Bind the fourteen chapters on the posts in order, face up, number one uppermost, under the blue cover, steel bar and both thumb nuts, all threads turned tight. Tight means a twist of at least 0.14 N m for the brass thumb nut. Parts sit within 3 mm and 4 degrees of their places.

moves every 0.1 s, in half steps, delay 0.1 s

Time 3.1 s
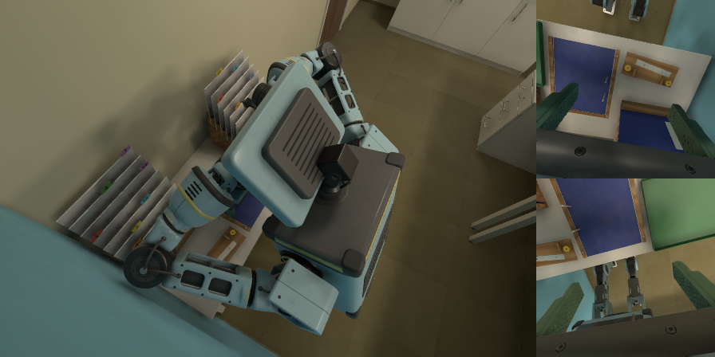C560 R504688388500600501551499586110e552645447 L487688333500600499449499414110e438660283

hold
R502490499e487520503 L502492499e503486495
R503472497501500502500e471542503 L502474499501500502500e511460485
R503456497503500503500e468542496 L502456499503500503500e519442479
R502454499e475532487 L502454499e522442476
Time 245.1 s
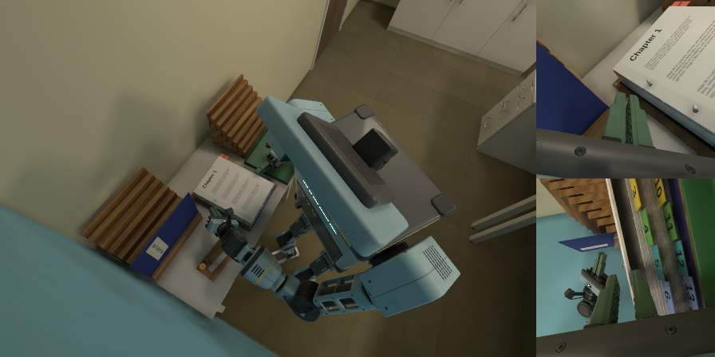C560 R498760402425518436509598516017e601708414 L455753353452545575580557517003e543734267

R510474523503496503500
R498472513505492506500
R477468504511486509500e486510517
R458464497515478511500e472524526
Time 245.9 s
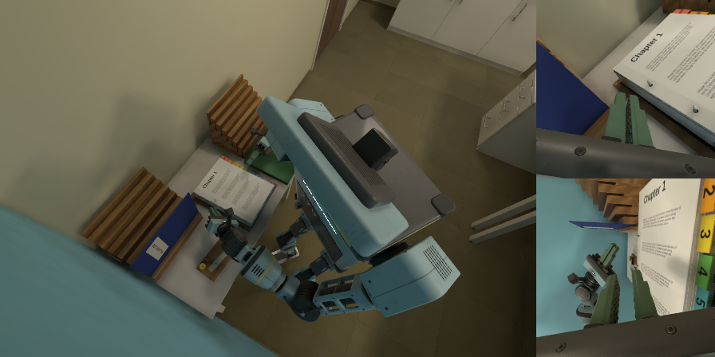C560 R483744402443522421485592536017e588711433 L455753353452545575580557518003e543734267

R433452465531468515500
R436450462530468514500
R441450459532468512500
R442450457533470514500
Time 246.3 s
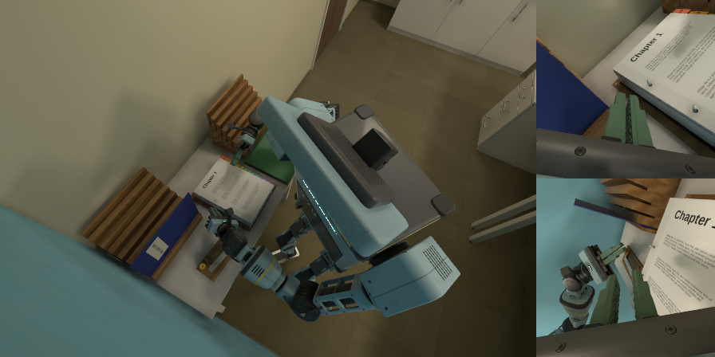C560 R469733393461537416465579551017e567708451 L455753353452545575580557518003e543734267

R444450453534472513500
R449450449533472511500e368446561
R450450448534472513500
R453452445536474511500
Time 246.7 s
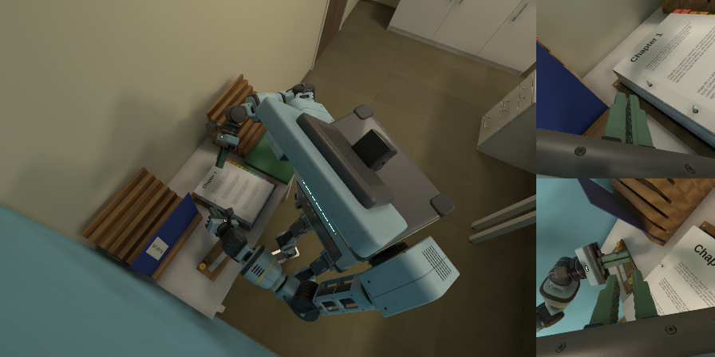C560 R458723383475556421447560559017e538697464 L455753353452545575581557517003e543735267

R453448443537474513500
R454452440537476513500
R457454437537476513500
R457454434537476513500
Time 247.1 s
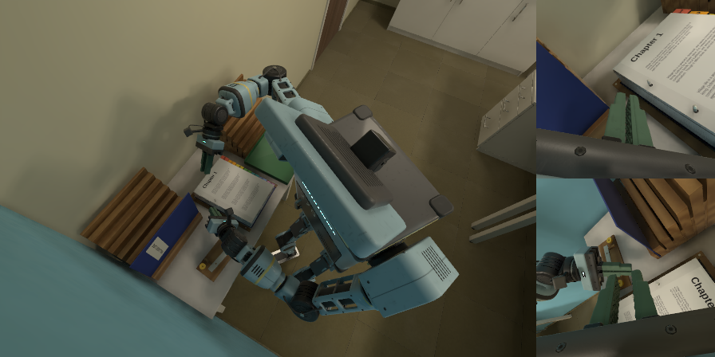C560 R448712370483575436430537562017e505679465 L455753353452545575580557517003e543735267

R457456431539478514500
R457460429537478516500
R462466428536478514500
R465476432534482513500
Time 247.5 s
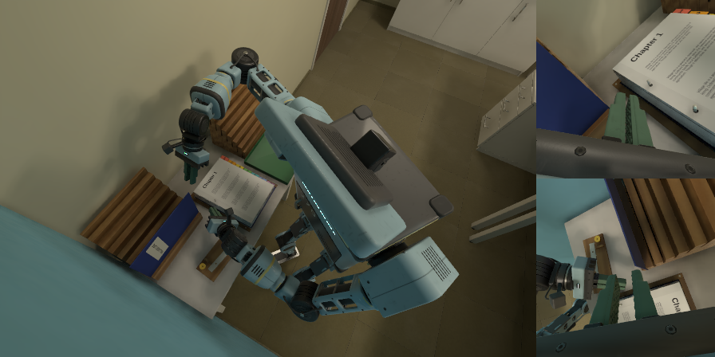C560 R438703354484589457418512555017e479653449 L455753353452545575580557518003e543735267

R472492445528486511500
R478508459519488507500
R486522478511492507500
R492528488505496503500
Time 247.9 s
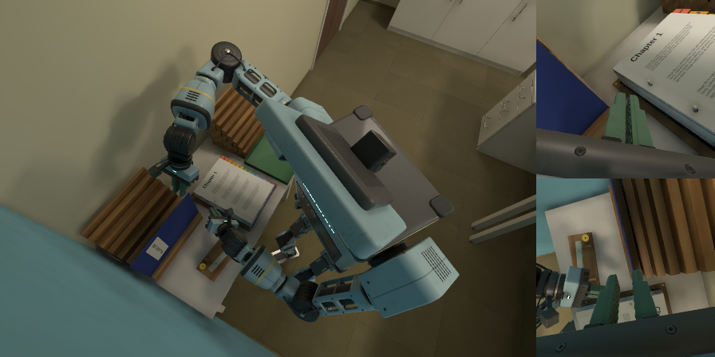C560 R433705345481594471413498549017e469642434 L455753353452545575580557518003e543735267

R498518494
hold
hold
R495510494500500500497
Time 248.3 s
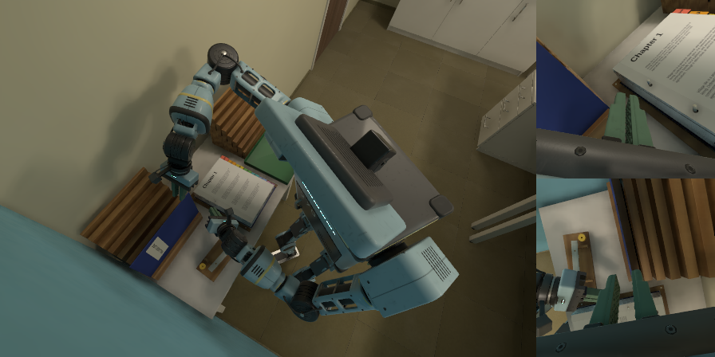C560 R433707344481594471412497548017e468642432 L455753353452545575580557517003e543735267

R488520486e487510485
R482532479
R478538474
R482538476
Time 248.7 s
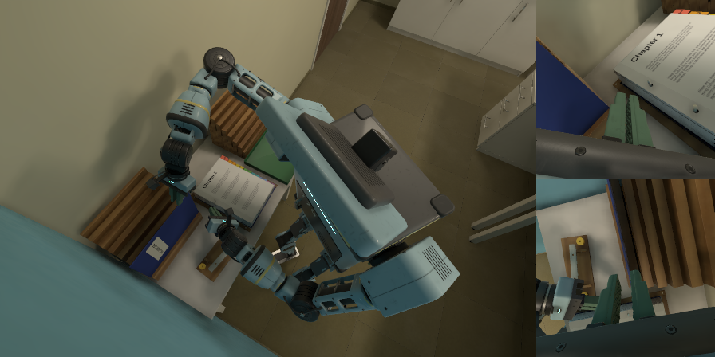C560 R429713340481594472412497548014e464643427 L455753353452545575580557518003e543735267

R486530480
R489532481
R492536481
R493538482497500500500
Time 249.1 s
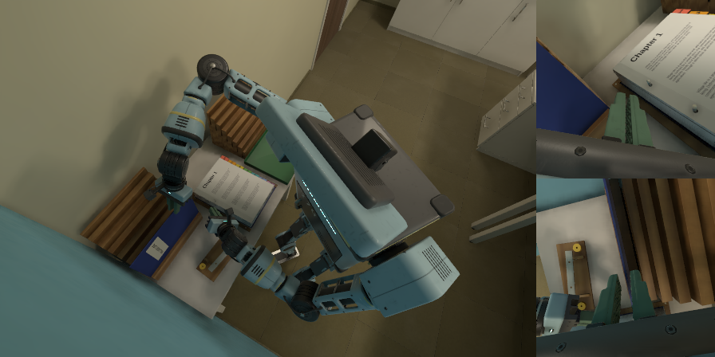C560 R427721336481594472412497548014e460645421 L455753353452545575580557517003e543735267

R493534482e489496472
R494530487499500498500
R495524488
R499514493
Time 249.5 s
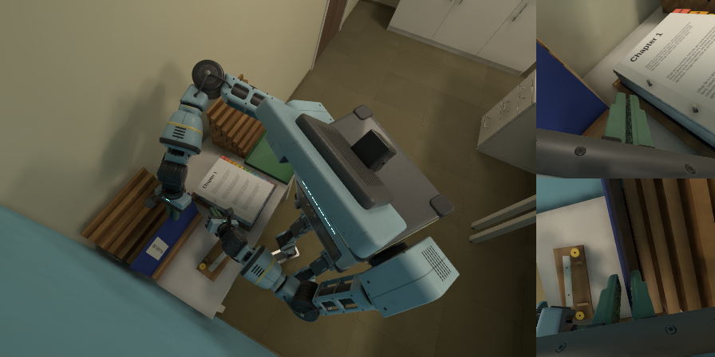C560 R425728332482594470412499548014e458645416 L455753353452545575580557517003e543735267

hold
R500500500
R500500500500500500486
hold
hold
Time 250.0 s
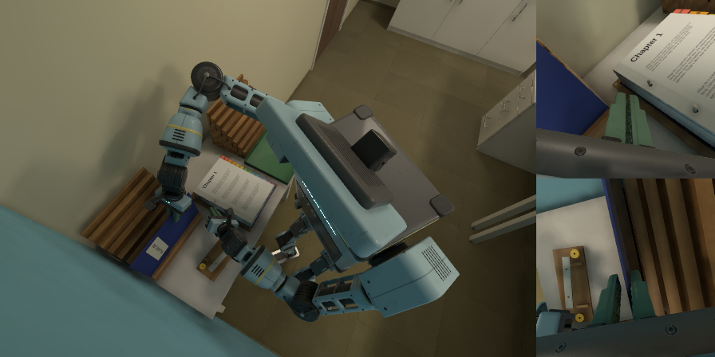C560 R425728332482594470412499548003e458645415 L455753353452545575580557517003e543735267

hold
hold
hold
hold
hold
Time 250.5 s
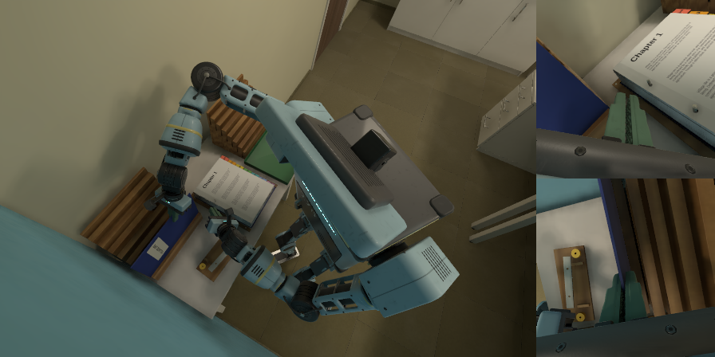C560 R425728332483594470412499548003e458645415 L455753353452545575580557518003e543735267

R496500501
hold
R497500500501502502500
hold
hold
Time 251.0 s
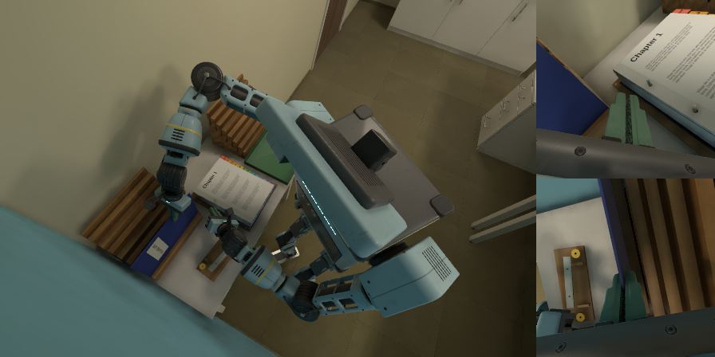C560 R425728332483594470412500548003e458646415 L455753353452545575580557517003e543735267

R498484501
R498468501
R499456498
R500450500
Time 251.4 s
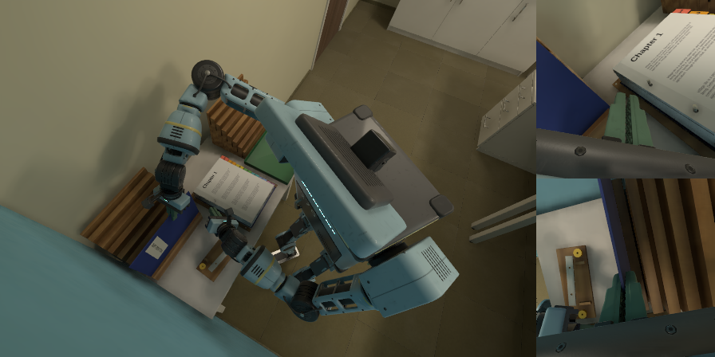C560 R425723332484594471412500548003e459643416 L455753353452545575580557518003e543735267

R500438500
R498430501
R499430508497504503500
R504438523492506499500
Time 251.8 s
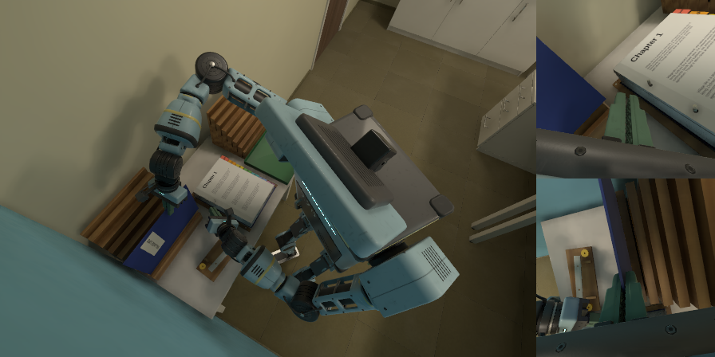C560 R426709333483594470412500548003e462638419 L455753353452545575580557518003e543735267

R506444550479510494500
R511450575469512485500
R516458589462514480500
R521468592459516480500
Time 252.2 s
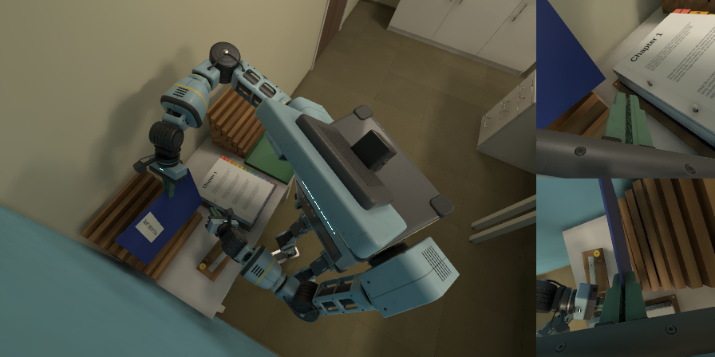C560 R428697347489587452418519554003e473646441 L455753353452545575580557517003e543735267

R527482587460518481500
R530494585460520481500
R535508578459520483500
R541520573459522483500e612610560
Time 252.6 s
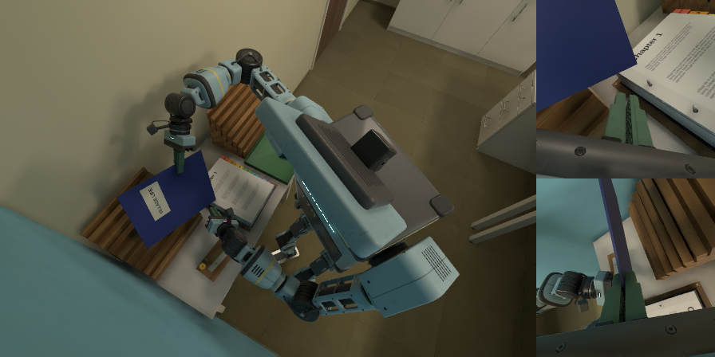C560 R435696366491570429431547555003e493668460 L455753353452545575580557517003e543735267

R546532569460524484500e620604542
R550542565463526484500e633600529
R555548558463526484500e635594510
R561552556463528484500
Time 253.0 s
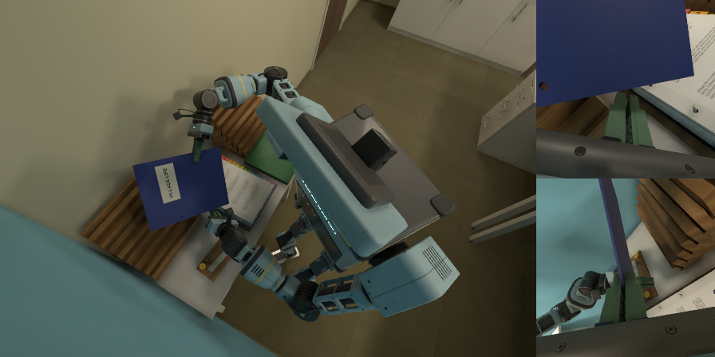C560 R446704380482547414448570549003e522690466 L455753353452545575580557517003e543735267

R566558552464530486500
R570558548466532485500
R572560544466532485500e652554444
R575564538469532485500
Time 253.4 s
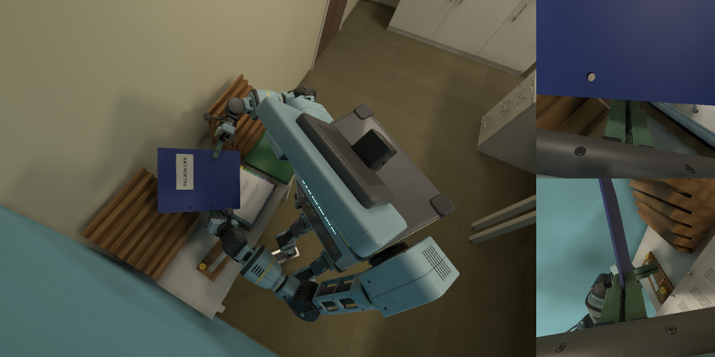C560 R461717391464527410468586538003e556706457 L455753353452545575580557517003e543735267

R578564533470534484500
R579562527470536484500
R581564520471536485500
R581566512476536484500e609496388
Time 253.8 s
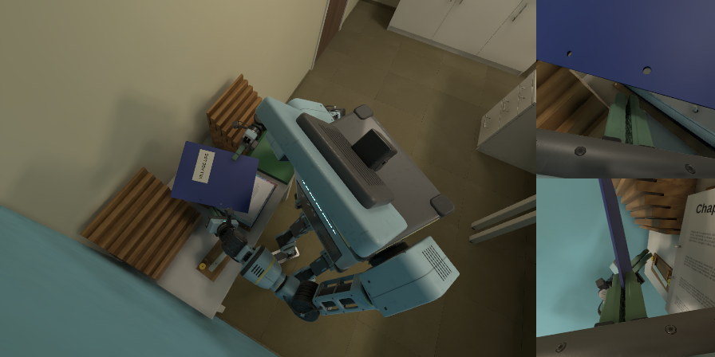C560 R478731397443513419487596524003e585711435 L455753353452545575580557517003e543735267

R580570505477536483500e592486389
R572574501479534484500e570488395
R552572500484524487500
R530562498491514492500
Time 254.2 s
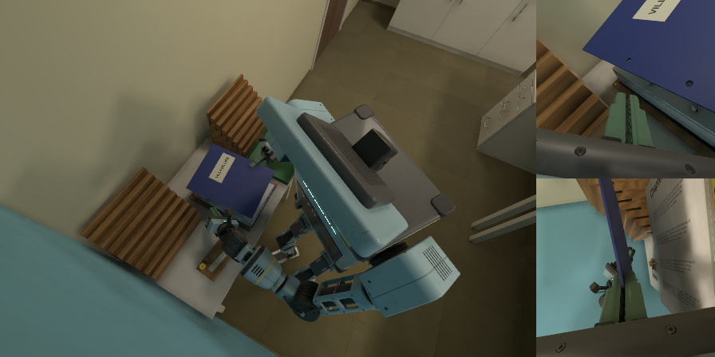C560 R493747397426509434503599511003e601709413 L455753353452545575580557518003e543735267

R513552500
R503536500
R500518500
hold
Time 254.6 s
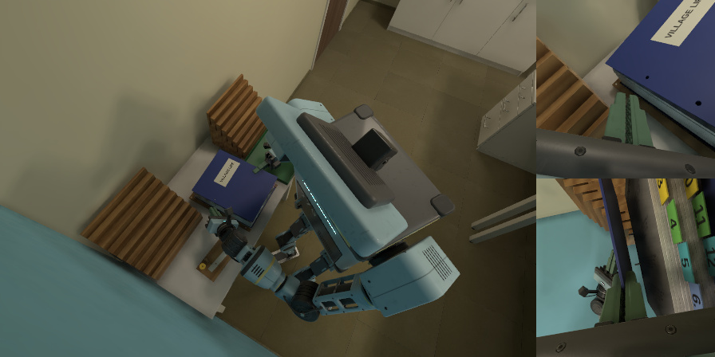C560 R495755397425510435505599509003e600712410 L455753353452545575580557517003e543734267

hold
hold
R497500500498504501500
hold
hold
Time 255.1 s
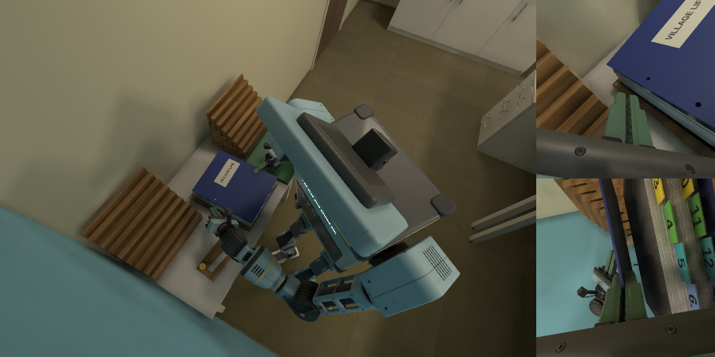C560 R494756397423510436505599509003e600712409 L455753353452545575580557517003e543734267

hold
hold
R500500500500502503500
hold
R502498499498500501500
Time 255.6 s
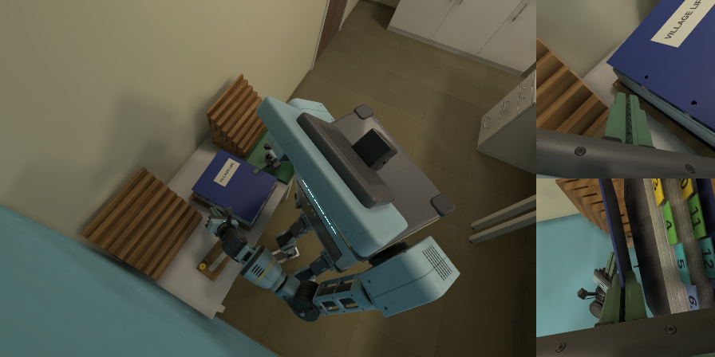C560 R494756397423509437504599509003e600712408 L455753353452545575580557517003e543734267

hold
hold
hold
R500504500
R500508500
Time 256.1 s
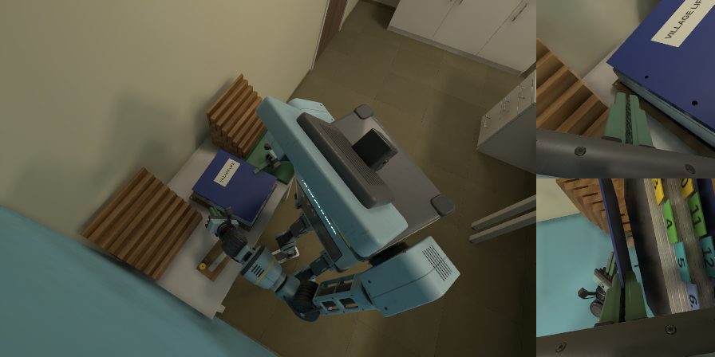C560 R495756397423509437505600509003e600712408 L455753353452545575580557517003e543734267

R500510500
R501510502
R500510500
R499510498
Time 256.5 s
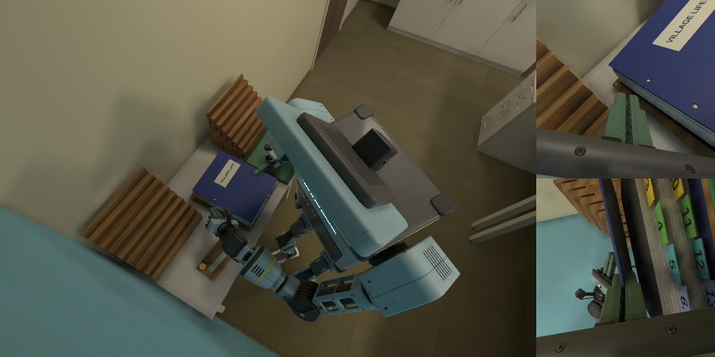C560 R495758397423509437505600509003e599714408 L455753353452545575580557517003e543734267

hold
R500502500
hold
hold
hold
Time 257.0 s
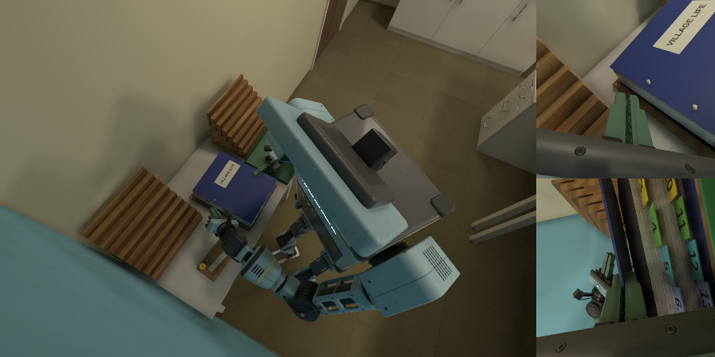C560 R495759397423509437505600509003e599714408 L455753353452545575580557517003e543734267

R499498498502500499514
hold
hold
hold
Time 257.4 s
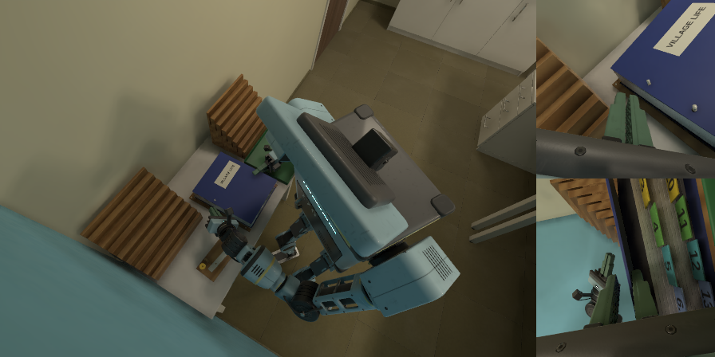C560 R494759397423510437505599509017e599714408 L455753353452545575580557517003e543734267

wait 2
R510502515502500499500 L508500485
R519504531 L517500464500496500500
R525502542504500499500 L527504440501490502500
R526500543504500499500 L536504422503486503500
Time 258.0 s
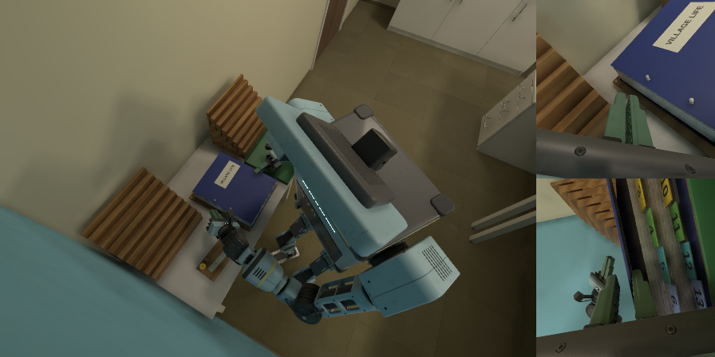C560 R497760402423511437506599510017e600712410 L457753348450545574580557519003e549737262

R524490540 L543506403503480503500
R520476533 L548506390504474502500
R513472521503496500500 L550506389504470502500e606522451
R500468506505490503500 L550504389503470503500
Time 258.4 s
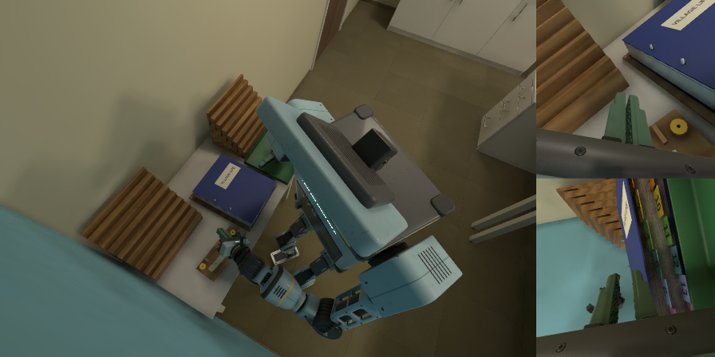C560 R502757410423513437507599512017e602708412 L467754325437542566574558534003e570743250

R481462490509480508500 L550502386503470503500
R462458474513472510500e475506545 L551502388501470502500
R446458459518466511500e462518551 L553502386500470500500
R436460444520462511505e446524562 L554500385502468499500
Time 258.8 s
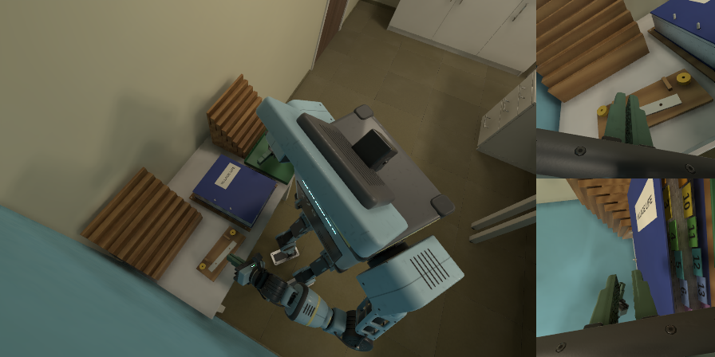C560 R497748406434515426498598521017e597709422 L478754300424541550564558550003e593743243

R436468431523460509500 L553498386500468497500
R438476424526460506506 L554498385499468498500e593474489
R442486418528462505500 L556496387499468498500e589466490
R447496411530462504505 L557498388499470496500
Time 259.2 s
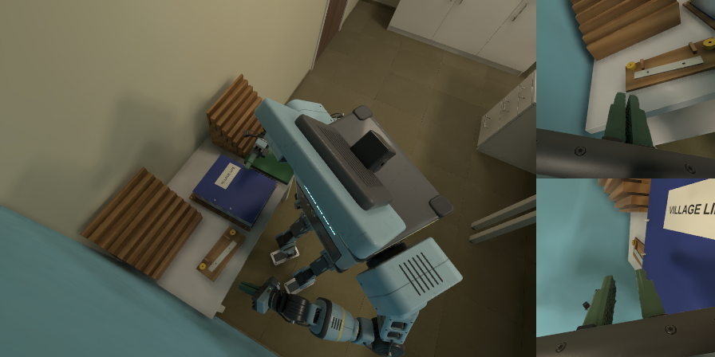C560 R483741391458527413483592536026e579713440 L490753275414542530551558564003e614738240

R452504407531464502500 L553500396499474496500
R456508406534466503505 L545498411499480498500
R459510403535466501500 L534498432499486498500
R465512407535468501500e325500526 L522500455
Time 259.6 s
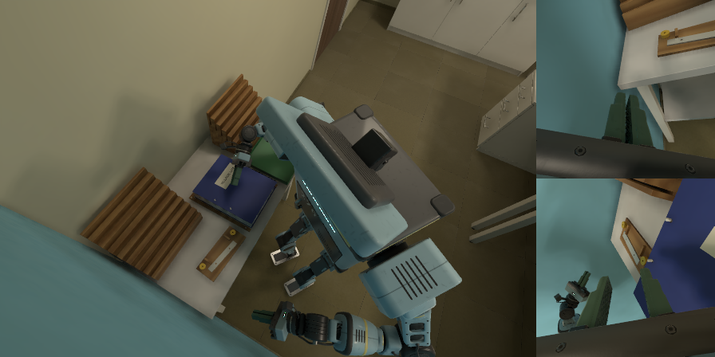C560 R474742372479545413471582549036e555714452 L500753256412544516541557571003e625732238

R474514420531474502500e348500504 L509500477
R481514435525480502500e367488495 L503502492500498500500
R485514442525482502500e375486483
R487514445525482502500e385492470
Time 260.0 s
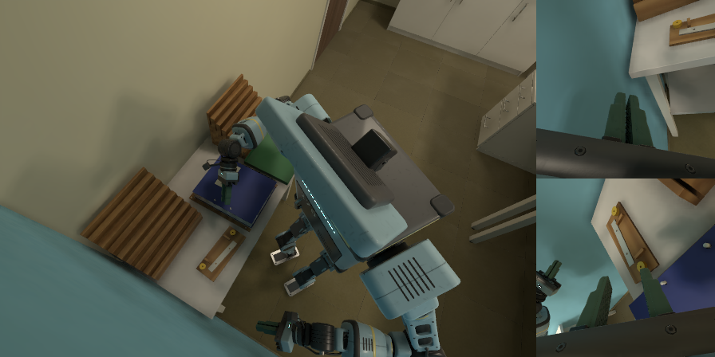C560 R467745353496566425457567561036e514712454 L503753250411544513539557572003e628729235

R491514447525484502500e406510454
R493516448525484502500
R493516443528482505500
R495518436532480507500
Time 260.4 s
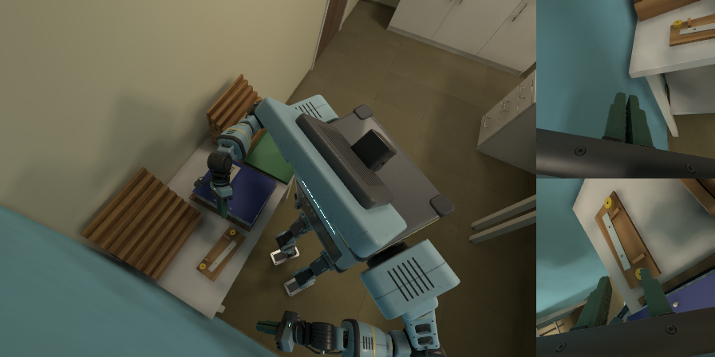C560 R465748343503578437449555566036e499715445 L503753250411544513539557572003e628729236

R497520432538480507500
R498522428539480509500
R501524428540480510500 L500500500
R504526431543480510500
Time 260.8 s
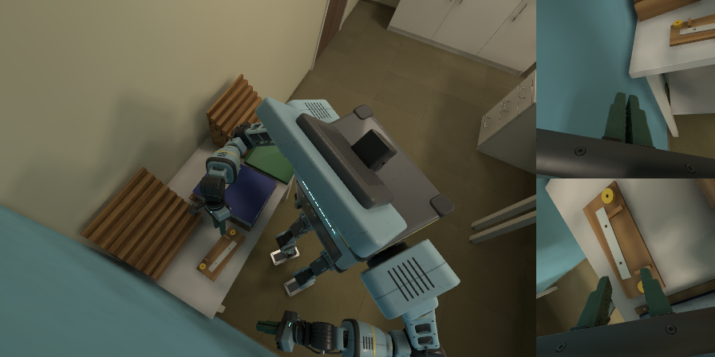C560 R464754326506593465435530570036e480724413 L503753250411544513539557572003e628729236

R505528438542480512500
R506532445535482510500
R505534459525486508500e482488423
R503536476517492504500e485484458
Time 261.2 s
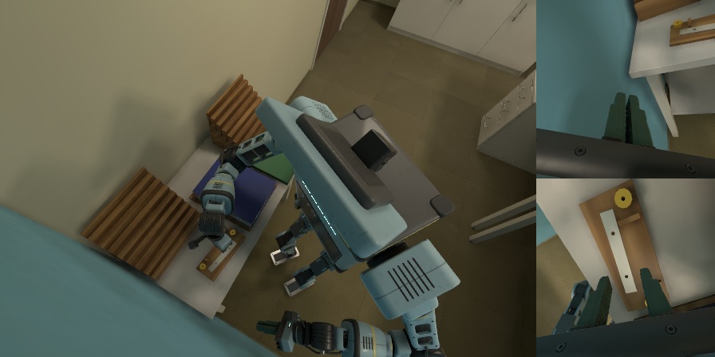C560 R465761313501600494424505565036e474724389 L503753250411544513539557572003e628729236

R501528489508496503500
R502514496
R502504499500500500500
hold
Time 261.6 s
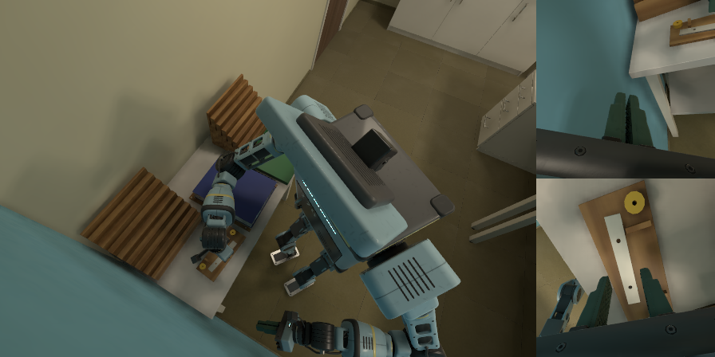C560 R465766311499600500422499563036e473723387 L503753250411544513539557572003e628729236

hold
R500510500500502500496
R503520500
R504526502499500498500
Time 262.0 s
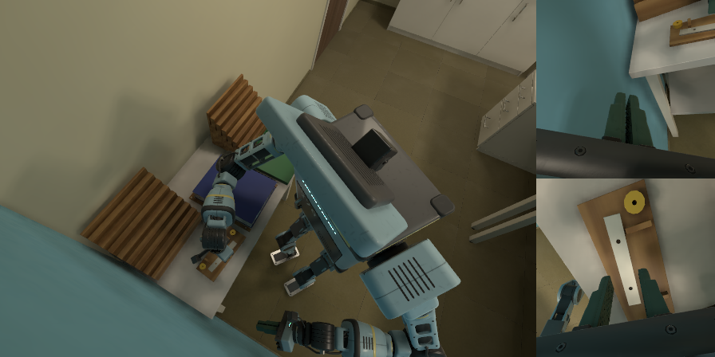C560 R465768311500600500423499564032e474723387 L503753250411544513539557572003e628729236

R501526502
R500528500
R500528500
R500526500
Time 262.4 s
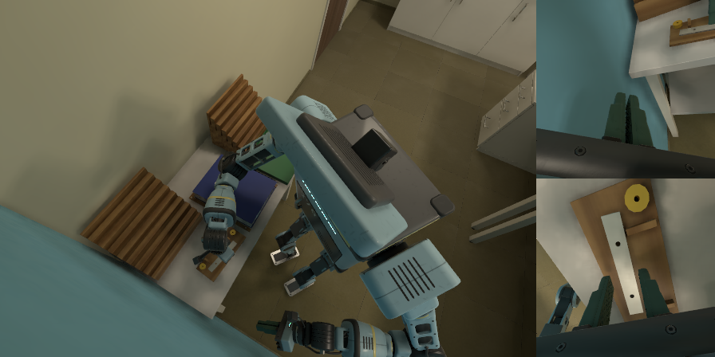C560 R465774311500600500423500563032e475725387 L503753250411544513539557572003e628729236

R500522500
R500512500
hold
hold
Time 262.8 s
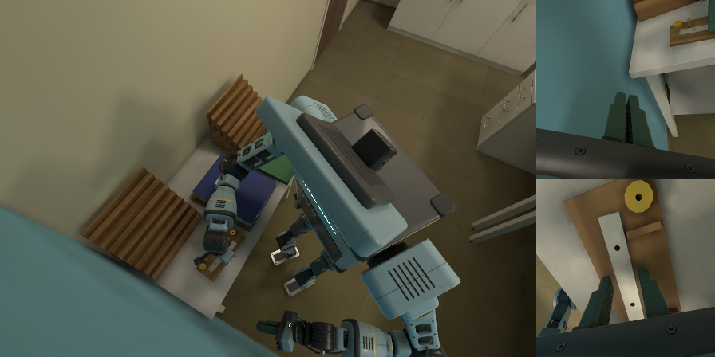C560 R465777311500600500423500563032e476726387 L503753250411544513539557572003e628729236

R501502502
R500506500
R500508500
R500510500
R500510500
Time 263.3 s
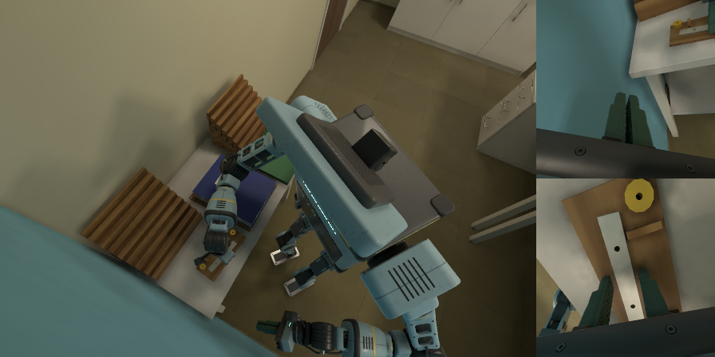C560 R465779311500600500423500563032e476726388 L503753250411544513539557572003e628729236

R500508500
R500500500
hold
hold
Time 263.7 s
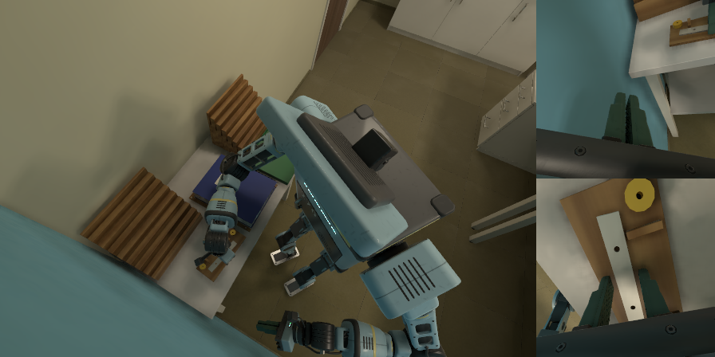C560 R465779311500600500423500563032e477726387 L503753250411544513539557572003e628729236

hold
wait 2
R500500500500502500468
hold
R500500500500500500500
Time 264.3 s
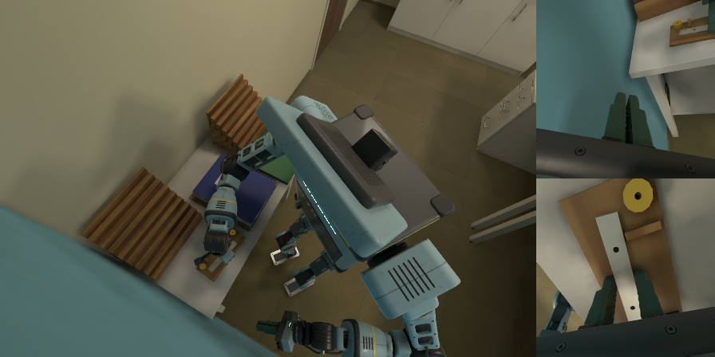C560 R465779311500600500423500564022e477726388 L503753250411544513539557572003e628729236

hold
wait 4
R500484503500496500500
R499468508500490500500
R496456520500476500500
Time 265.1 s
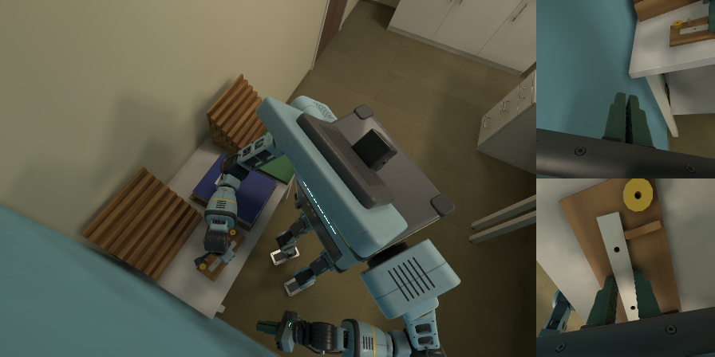C560 R465776312500600500422500562022e475725389 L503753250411544513539557572003e628729236

R492450531500462500500
R488450542500452500500
R489458546500446500500
R489466546500442500500
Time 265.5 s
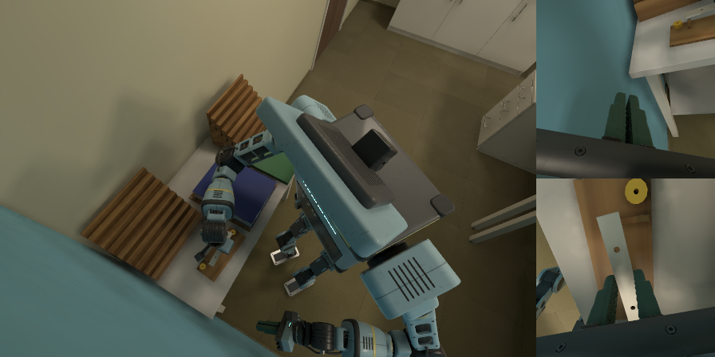C560 R464766319500600499407500536022e470719397 L503753250411544513539557572003e628729236

R487472546502442499500
R485476544502444499500
R487478543500444500500
R488482544500442500500
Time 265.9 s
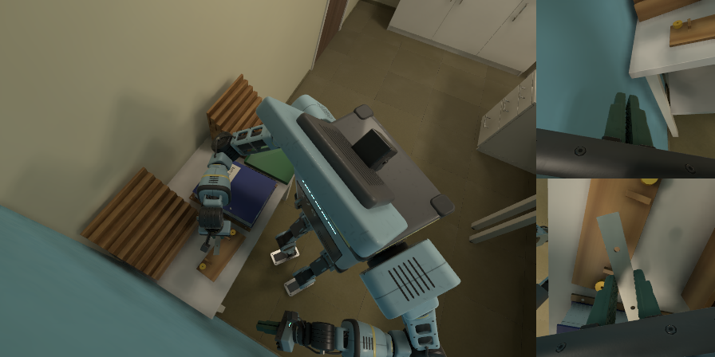C560 R461760329500600500400500493022e467712407 L503753250411544513539557572003e628729236

R488486544500442500500
R485490541500442500500
R485492541500444500500
R487496543500444500500
